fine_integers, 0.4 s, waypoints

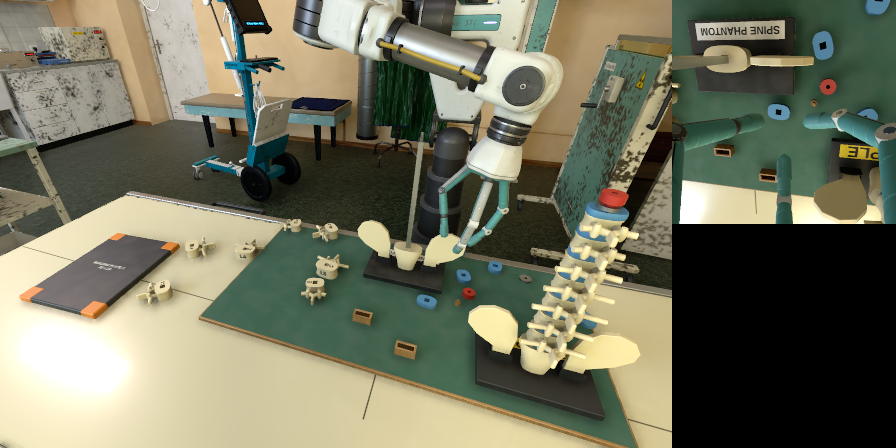R 473 42 894, 3 -18 -98, 50 86 -14, 44, tips 0 -29 200, 25 14 199, -24 14 199. Base. Camera 1051 3 1253, -80 -30 -52, -34 94 -1
47325,4215,89374,7873,29511,-2489,4404,0,-2854,19953,2474,1404,19923,-2434,1437,19929,0,0,0

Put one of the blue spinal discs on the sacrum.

47304,4047,89386,7877,29514,-2458,4381,0,-2876,19957,2404,1348,19917,-2379,1396,19923,-1427,4691,1
